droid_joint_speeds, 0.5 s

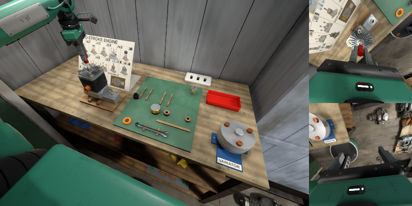R joints 150 83 -128 124 -72 104 -139, 397 -423 254, 0 0 -100, 0 -100 0, 110. L joints 132 74 -116 92 -79 103 -43, 525 544 273, 1 0 -100, -86 -51 -1, 18. Torso joints 576. Base. Head 22 46. Camera 128 30 547, 64 26 -73, 37 -93 0

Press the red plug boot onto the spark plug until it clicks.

[0.00, 0.00, 0.00, 0.00, 0.00, 0.00, 0.00, 0.00, -0.04, 0.02, -0.01, 0.02, -0.02, -0.05, 0.00, 1.00, 0.000, 0.000, 0.000, 0.000, 0.00, 0.00]
